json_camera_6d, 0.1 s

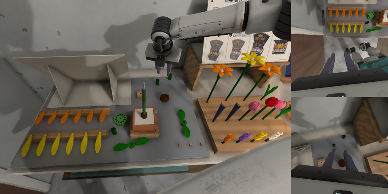R 87 -122 656, 14 30 94, 94 25 -22, 35. L -376 106 213, 0 65 76, 98 -15 13, 38. Base. Head -22 49. Camera 1334, 0 -65 -76
{"right": {"position": [0.087, -0.122, 0.656], "rotation": [0.297, -0.923, 0.244, 0.944, 0.246, -0.219], "gripper": 0.035}, "left": {"position": [-0.376, 0.106, 0.213], "rotation": [-0.204, -0.742, 0.638, 0.979, -0.154, 0.135], "gripper": 0.038}, "base": [0.000, 0.000, 0.000], "head": [-0.377, 0.861]}

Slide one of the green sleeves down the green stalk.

{"right": {"position": [0.072, -0.126, 0.710], "rotation": [0.297, -0.925, 0.236, 0.945, 0.249, -0.212], "gripper": 0.035}, "left": {"position": [-0.376, 0.106, 0.213], "rotation": [-0.204, -0.741, 0.639, 0.979, -0.155, 0.133], "gripper": 0.038}, "base": [0.000, 0.000, 0.000], "head": [-0.376, 0.861]}
